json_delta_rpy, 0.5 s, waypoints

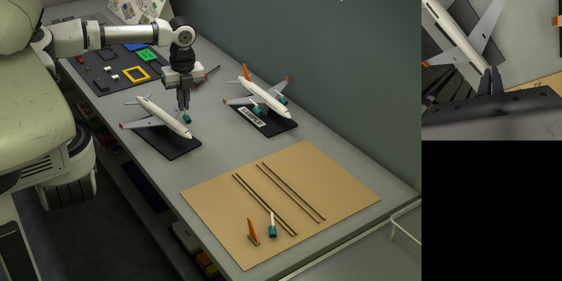R 655 276 136, -1 -1 -100, 98 -21 -1, 5. Base. Camera 110 -750 907, 42 67 -61, 85 -52 0

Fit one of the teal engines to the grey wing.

{"arm": {"position": {"x": 12.3, "y": 58.9, "z": -26.4}, "rotation": {"roll": 0.2, "pitch": -0.3, "yaw": 21.5}, "grip": 0.00}, "base": {"forward": 0.0, "left": 0.1, "turn_left": 0.0}}
